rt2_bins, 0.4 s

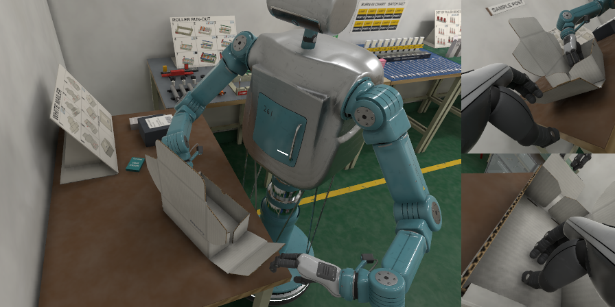R 422 -38 18, 1 0 -100, 12 99 0, 24, tips 16 28 124, 21 66 125, 4 67 125. L 391 313 85, 15 -53 -83, -51 68 -52, 56, tips 15 -12 124, 21 -82 125, 4 -83 125. Base. Camera 789 501 766, -53 -58 -62, -77 64 7

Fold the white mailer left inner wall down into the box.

0 127 128 128 128 129 128 187 128 128 128 127 129 128 128 128 128 131 101 112 129 121 126 106 128 128 128 128 128 128 128 128 128 128 128 128
